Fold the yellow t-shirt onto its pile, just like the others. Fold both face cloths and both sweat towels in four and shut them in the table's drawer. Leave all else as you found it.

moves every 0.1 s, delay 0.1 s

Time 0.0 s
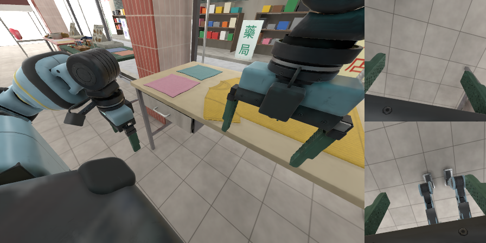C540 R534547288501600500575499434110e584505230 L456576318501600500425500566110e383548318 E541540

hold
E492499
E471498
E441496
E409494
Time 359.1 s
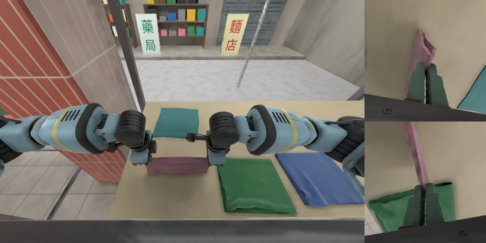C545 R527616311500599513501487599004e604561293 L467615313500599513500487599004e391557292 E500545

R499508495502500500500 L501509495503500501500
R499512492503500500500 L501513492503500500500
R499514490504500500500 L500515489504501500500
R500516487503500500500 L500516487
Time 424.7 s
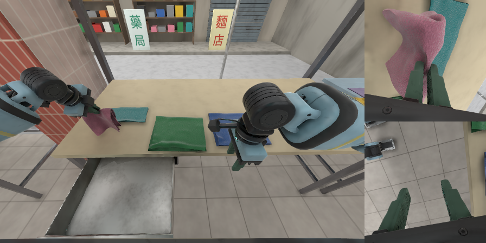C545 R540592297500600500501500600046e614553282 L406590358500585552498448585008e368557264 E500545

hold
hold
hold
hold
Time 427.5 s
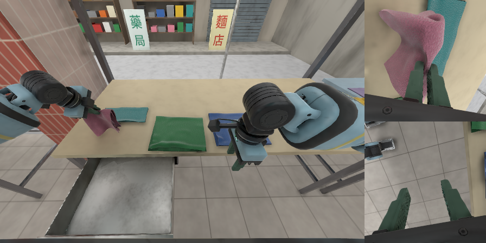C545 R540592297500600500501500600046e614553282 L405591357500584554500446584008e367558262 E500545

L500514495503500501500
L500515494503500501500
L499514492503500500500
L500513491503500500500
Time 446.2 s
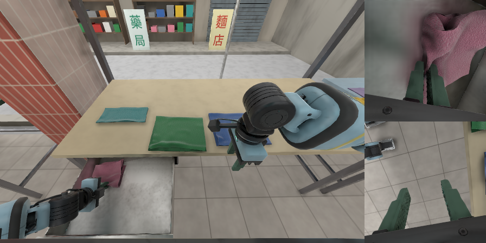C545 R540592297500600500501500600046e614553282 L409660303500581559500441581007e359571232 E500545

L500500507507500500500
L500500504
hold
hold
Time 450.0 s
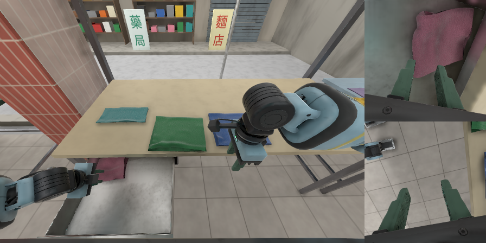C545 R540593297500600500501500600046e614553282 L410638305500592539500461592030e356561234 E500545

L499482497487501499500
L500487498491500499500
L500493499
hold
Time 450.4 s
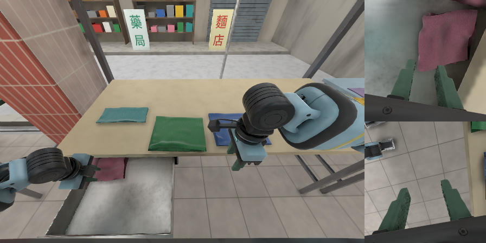C545 R540593297500600500501500600046e614553282 L409633304501596527500473596030e356559236 E500545

hold
hold
L499491505498497500528
L499480511496493499500
L500470518495490498500
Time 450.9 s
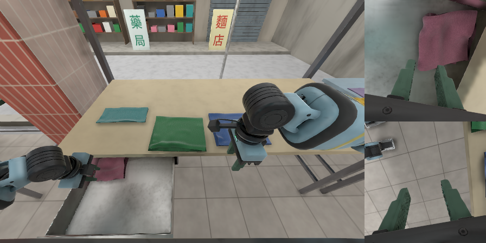C545 R540593297500600500501500600046e614553282 L409629306500597525497475597039e357559238 E500545

L500466522494487497500
L500473524495485497500
L500483524496485498500e508503523
L500490524498485498500
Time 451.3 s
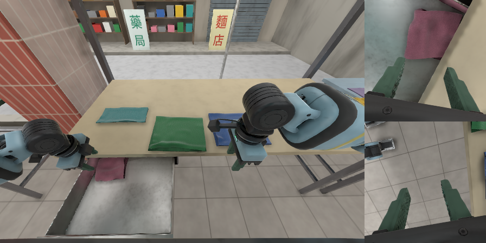C545 R540593297500600500501500600046e614553282 L409617315500598517476483596058e360561247 E500545

L500492524499485498500
L500493524499484497500
L500494524500484497500
L501495523500484498500
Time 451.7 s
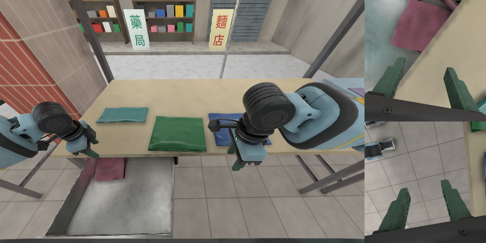C545 R540592297500600500501500600046e614553282 L409613326500599515454487588058e364563255 E500545

L501496523499484498500
L501496524499484498500
L500497524500484498500
L500498524500484498500
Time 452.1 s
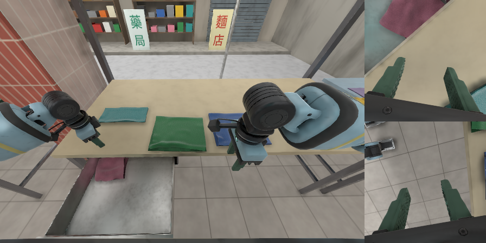C545 R540592297500600500501500600046e614553282 L409612335500599514436489576058e368564262 E500545

L500498524500485498500
L501499524500485498500
L501501525499484498500
L501501525499484498500
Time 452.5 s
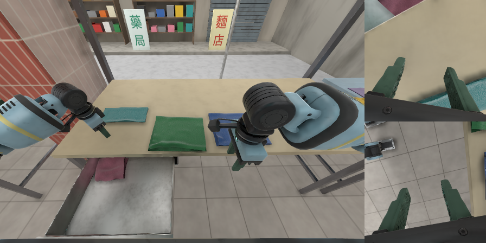C545 R540592297500600500501500600046e614553282 L410611347500599513418492556058e377566272 E500545

L500502525500484498500
L500503525500484498500
L501505526500484498500
L501506527500484498500
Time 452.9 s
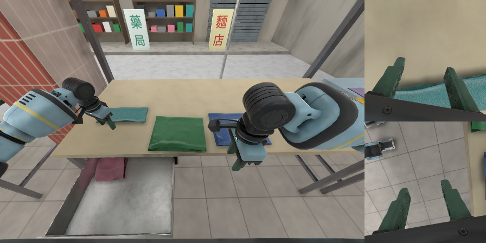C545 R540592297500600500501500600046e614553282 L410612356500599512407496537058e383567278 E500545

L501506527500484498500
L501507527500485498500
L501508526500485498500
L501507521500488499500
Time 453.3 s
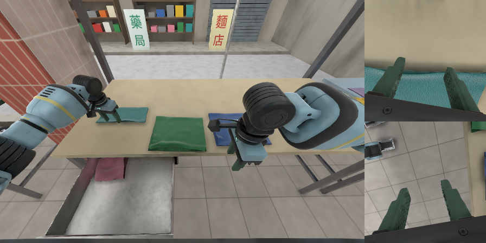C545 R540592297500600500501500600046e614553282 L410614368501599512401499514058e394566286 E500545

L501506515500491500500
hold
L500501502
L499500501501500500500
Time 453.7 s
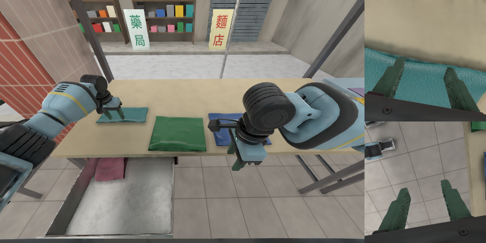C545 R540592297500600500501500600046e614553282 L410617375500599511400500500058e403564291 E500545

hold
L500500500 B501500500
B510500500
B525500500
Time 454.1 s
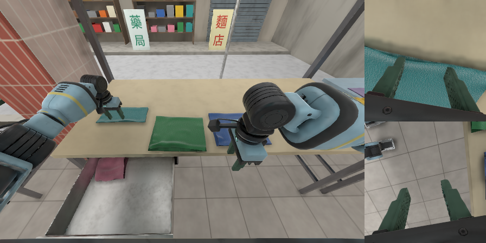C545 R540592297500600501501499600046e614553282 L410617375500599512400500500058e402564291 E500545

B538500500
B542500500
B535500500
B520500500
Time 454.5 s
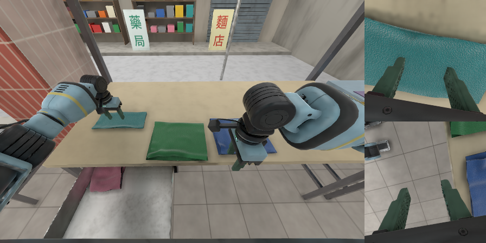C545 R540592297500600500501500600046e614553281 L410617375500599512400500500058e402564290 E500545

hold
hold
L500498498
hold
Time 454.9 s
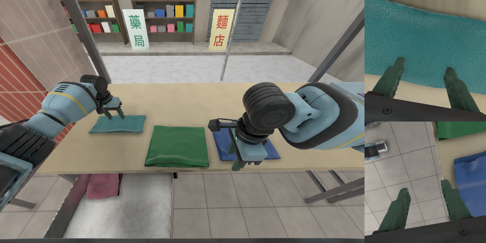C545 R540592297500600500501500600046e614553283 L410616375500599512400500500058e402564292 E500545

hold
hold
hold
L499509499499499500503
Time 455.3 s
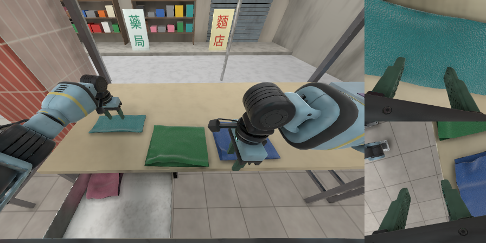C545 R540592297500600500501500600046e614553282 L410617375500599512400500500058e402564291 E500545

L497518498498498500500
L496522498498498500500
L496519498498498500500
L498511499
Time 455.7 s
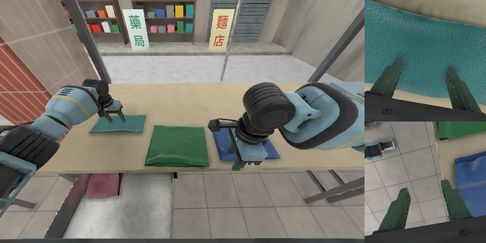C545 R540592297500600500501500600046e614553282 L409624374500600510400500498061e405567292 E500545

L500504500
L500500500
hold
hold
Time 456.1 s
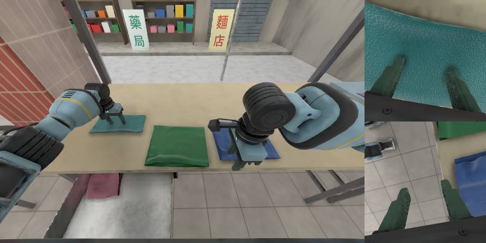C545 R540592297500600500501500600046e614553282 L409626374500600509400500497061e405567292 E500545

L500502500
L500503500
L500503500
L500503500500500500497
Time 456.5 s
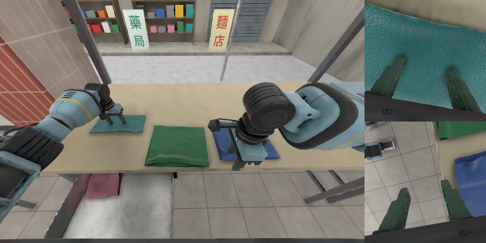C545 R540592297500600500501500600046e614553282 L409626374500600509400500497061e406567292 E500545

L500504500
hold
L500503500
hold
hold
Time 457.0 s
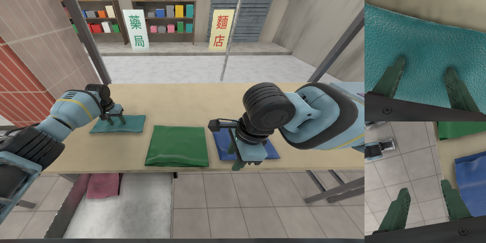C545 R540592297500600501501499600046e614553282 L409627374500600509400500497058e406568292 E500545

L500503500500500500490
L500503500500500500490
L500503500500500500490
L500503500500499500490
L500504500500499499490
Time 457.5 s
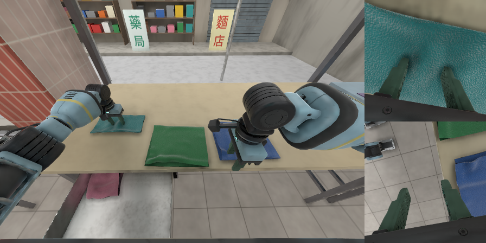C545 R540592297500600500501500600046e614553282 L409627374500600509400500497047e406568292 E500545

L500504500499500499494
hold
hold
hold
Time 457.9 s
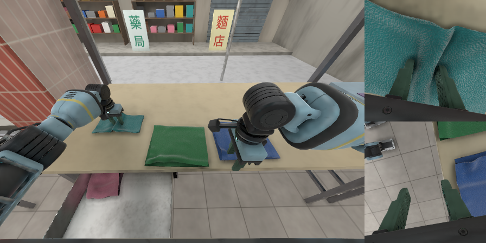C545 R540592297500600501501499600046e614553282 L409627374500600509400500496032e407567293 E500545

L500503499
hold
L500503500500500500500
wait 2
L500504499500500500490
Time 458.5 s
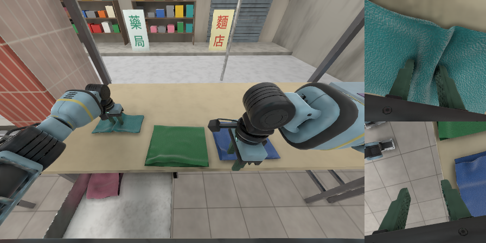C545 R540592297500600500501500600046e614553282 L409627374500600509400500496032e406567292 E500545

L500504499500500500490
L500503500500500500490
L500503500499500500490
L499504500499500500492
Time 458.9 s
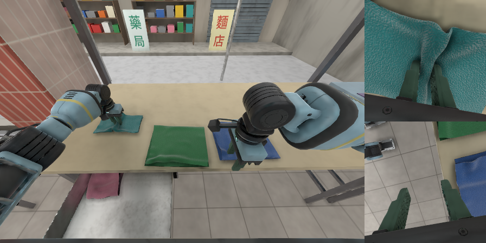C545 R540592297500600501501499600046e614553282 L409627374500600509400500497015e407567292 E500545

L499504499500500500492
L499503499500500500493
L499504499500500500494
L499504499500500500494
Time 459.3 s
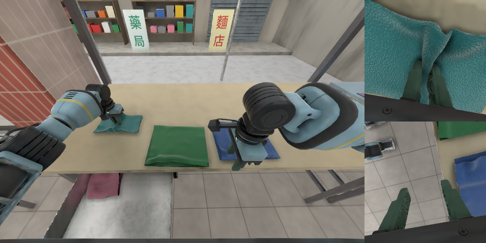C545 R540592297500600500501500600046e614553282 L409627374500600509400500497011e406568292 E500545

L499504499499500500495
hold
hold
hold
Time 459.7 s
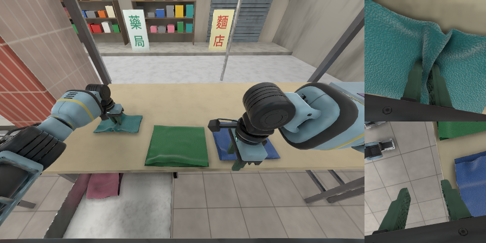C545 R540592297500600500501500600046e614553282 L409627374500600509400500497011e407567292 E500545

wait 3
L499496499
L498490498
L498483498
L499476497
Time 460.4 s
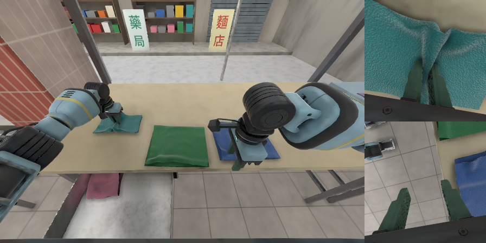C545 R540592297500600500501500600046e614553282 L408623373500600508400500497010e404566292 E500545

L499471497
L499471496
L500472495500500500500
L500471494
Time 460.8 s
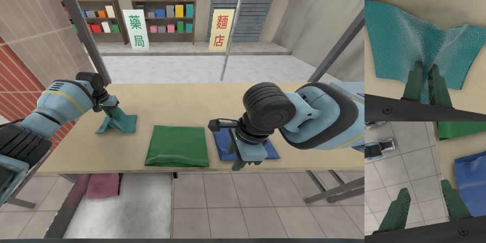C545 R540592297500600500501500600046e614553282 L408612372500600509400500497010e401564291 E500545

L500469493501501500500
L500469493501502500500
L499473493
L499477494500502501500
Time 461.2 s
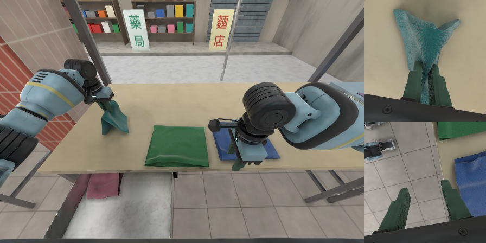C545 R540592297500600500501500600046e614553282 L408598369500599510400500499010e395559289 E500545

L500484496501507501500
L501489497501511501500e494494497
L500492498501514502500e494494497
L499493499502515502500
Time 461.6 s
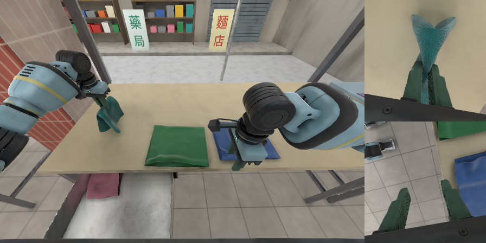C545 R540592297500600500501500600046e614553282 L408592367499599512401498513010e393557288 E500545

L500495499502515502500
L499495499502515502500
L499495499501516502500
L499496499501516502500
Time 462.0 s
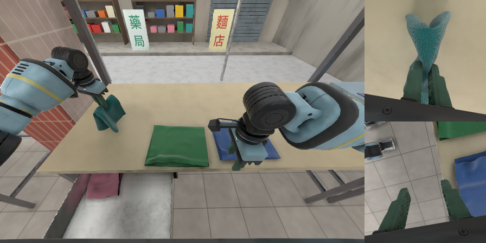C545 R540592297500600500501500600046e614553282 L408590367499599514406494533010e391556287 E500545

L500497499502515502500
L499497499502515502500
L499498499501515502500
L499499499502515502500
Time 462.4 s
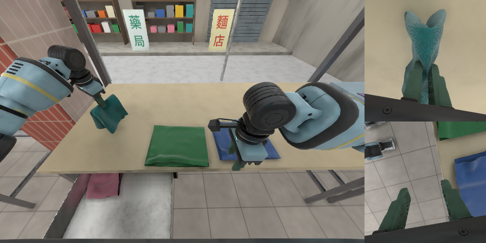C545 R540592297500600500501500600046e614553282 L408588366499599516416490554010e389556286 E500545

L499499499503515502500
L499500499503515503500
L499500500504515504500
L499500500504514504500
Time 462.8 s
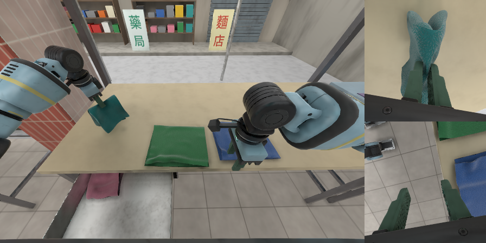C545 R540592297500600500501500600046e614553282 L407588366499598520431485571009e387556284 E500545

L499500500504514504500
L498500500505514504500
L498500500505515503500
L498500499504515503500e491498492
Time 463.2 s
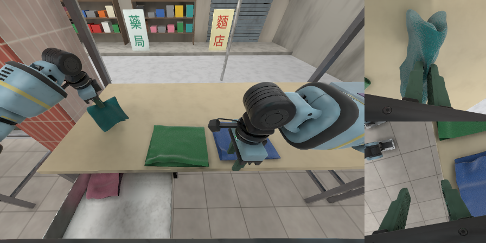C545 R540592297500600500501500600046e614553282 L407588366498596527449476583008e384557281 E500545

L499501499504514504500
L500501499505514504500
L500502499506514504500
L500500500508513505500
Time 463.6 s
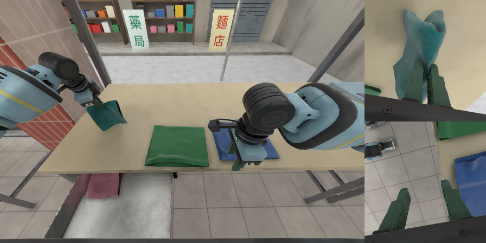C545 R540592297500600500501500600046e614553282 L406589366500594535472466590008e379558277 E500545

L499501500510511505500
L499503500511510505500
L499504500511510505500
L500505499511509505500
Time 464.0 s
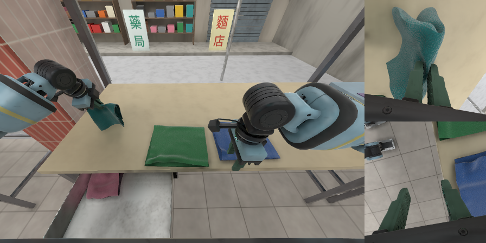C545 R540592297500600500501500600046e614553282 L406590366499587549490451587008e374560271 E500545

L500504499509508504500
L501502499506506503500
L500501500504503502500
hold
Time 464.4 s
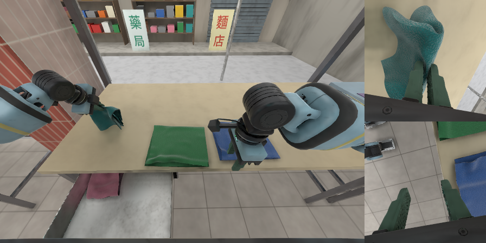C545 R540592297500600500501500600046e614553282 L406591365500582557499443582008e371561267 E500545

hold
hold
hold
hold
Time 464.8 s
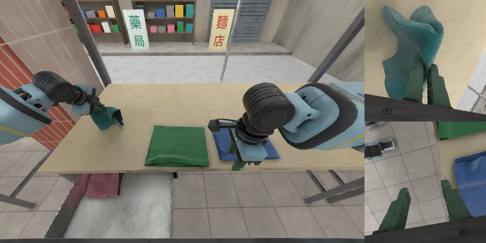C545 R540592297500600500501500600046e614553282 L406592365500582558500442582008e371561266 E500545

hold
hold
hold
hold
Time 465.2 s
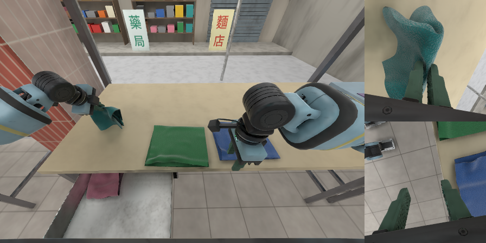C545 R540592297500600500501500600046e614553282 L406592365500582558500442582008e371561266 E500545

L500503498
L501506496502500500500
L500510494503500500500
L501513493504501500500
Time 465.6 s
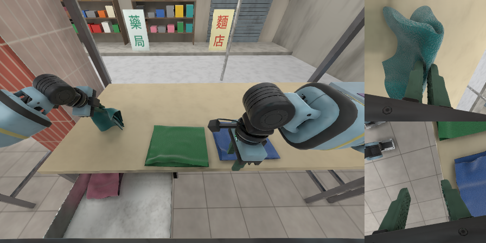C545 R540592297500600500501500600046e614553282 L406594364500581559499441581008e370562264 E500545

L501514491504501501500
L500514490504500501500
L500513490504500500500
L500513490504500500500
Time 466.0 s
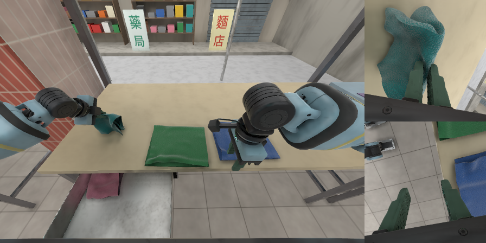C545 R540592297500600500501500600046e614553282 L407600360500577564500436577008e367564259 E500545

L500513490503500500500
L499513489503500500500
L500512489504500500500
L500512489504500500500
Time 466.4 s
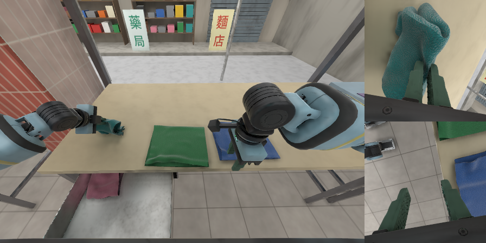C545 R540592297500600500501500600046e614553282 L406606355500574567500433574008e364566253 E500545

L500513489503500500500
L500513489503500500500
L500513489
L500513488502500500500
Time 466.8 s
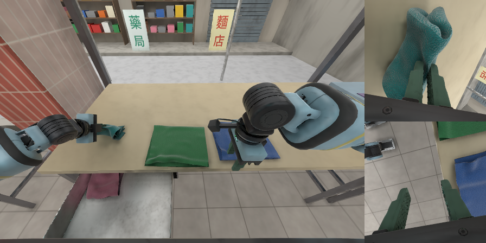C545 R540592297500600500501500600046e614553282 L407611350500572570500430572008e363566250 E500545

L500512488503500500500
L500512488503500500500
L500511488503500500500
L500512488503500500500
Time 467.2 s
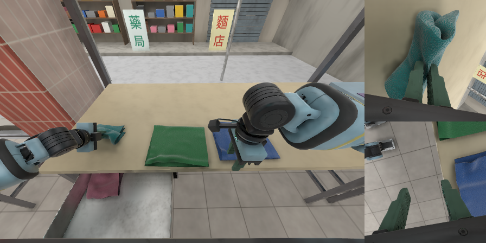C545 R540592297500600500501500600046e614553282 L406617344500569573500427569008e360567244 E500545

L500512488503500500500
L499512487503500500500
L500511487503500500500
L500510486
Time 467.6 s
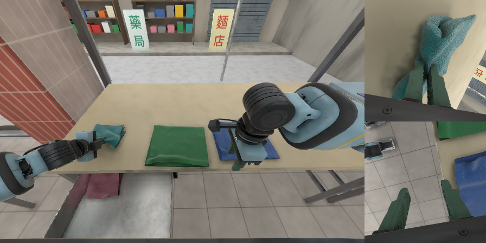C545 R540592297500600500501500600046e614553282 L406622339500566575500425566008e359567241 E500545

L500508486503500500500
L500506486504500500500
L500504485504500500500
L500502484505500500500
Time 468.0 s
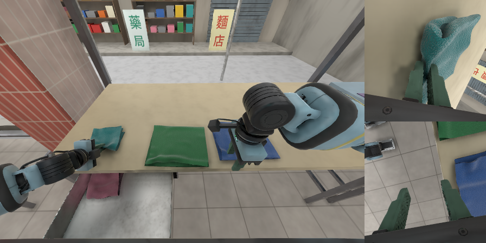C545 R540592297500600500501500600046e614553282 L407625333500563578500422563008e358566236 E500545

L500501483506500500500
L500501483506500500500
L500502484507499500500
L499502485509499500500
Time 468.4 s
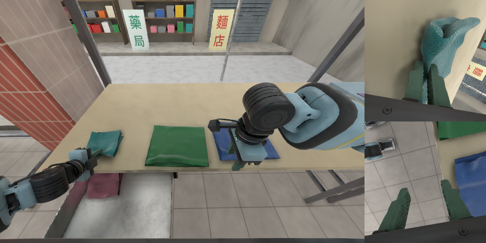C545 R540592297500600500501500600046e614553282 L406626325500555583500417555008e356563230 E500545

L499501485511500500500
L500500485512500500500
L500499487511500500500
L500499491508500500500
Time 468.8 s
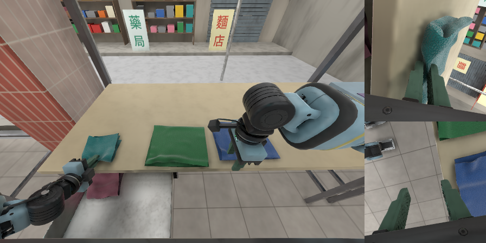C545 R540592297500600500501500600046e614553282 L406626319500543590500410543008e356563227 E500545

L500499496505500500500
L501500499
hold
hold
